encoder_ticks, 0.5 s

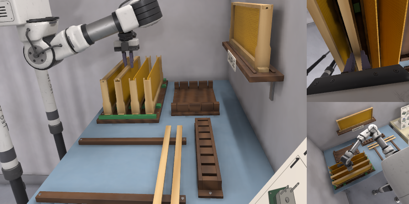R joints -1 106 -87 119 106 -85 31, 433 370 179, 0 -1 -100, 100 0 0, 18. Torso joints 646. Base. Camera 714 -818 458, -14 92 -36, 99 12 -7
2032,3259,1053,3405,3249,1085,2395,18,646,0,0,2048

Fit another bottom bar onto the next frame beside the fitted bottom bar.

2031,3252,1046,3405,3243,1089,2395,32,646,0,0,2048
